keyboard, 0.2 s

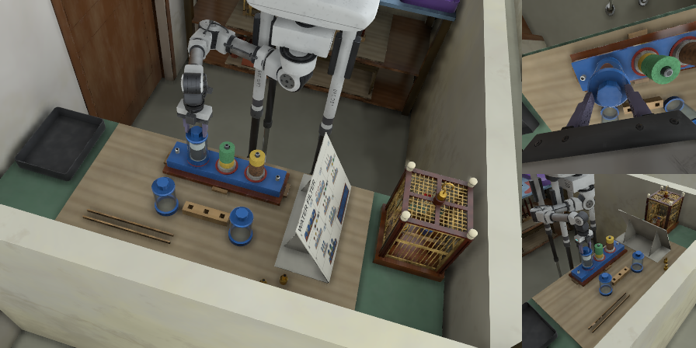R -148 1222 1090, 0 100 -1, 96 -1 -29, 56. Base. Camera 1446, 5 80 60, 100 -7 0

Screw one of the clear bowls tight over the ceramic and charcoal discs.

> x20
